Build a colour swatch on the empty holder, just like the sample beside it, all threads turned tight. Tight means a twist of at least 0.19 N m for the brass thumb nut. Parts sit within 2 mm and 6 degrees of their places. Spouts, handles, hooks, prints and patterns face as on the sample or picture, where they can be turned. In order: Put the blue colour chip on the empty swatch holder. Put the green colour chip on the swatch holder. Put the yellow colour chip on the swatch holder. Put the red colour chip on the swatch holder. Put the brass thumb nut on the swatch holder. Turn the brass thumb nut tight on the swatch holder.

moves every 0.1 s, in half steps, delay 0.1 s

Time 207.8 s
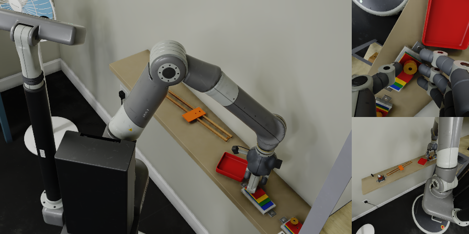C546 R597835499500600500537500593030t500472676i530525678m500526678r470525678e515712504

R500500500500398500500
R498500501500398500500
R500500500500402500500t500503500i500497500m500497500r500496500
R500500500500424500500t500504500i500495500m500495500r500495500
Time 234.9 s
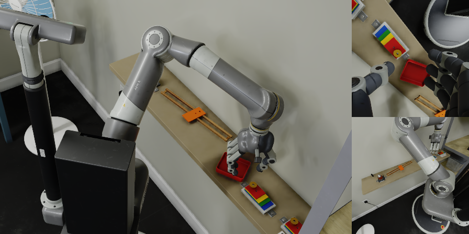C546 R587809497500600500401500510060t500458676i530540678m500540678r470540678e509737558

hold
hold
hold
hold
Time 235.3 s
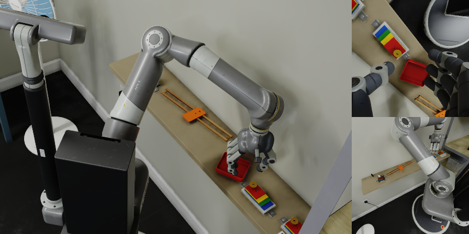C546 R587809497500600500401500510060t500458676i530540678m500540678r470540678e509737558

done
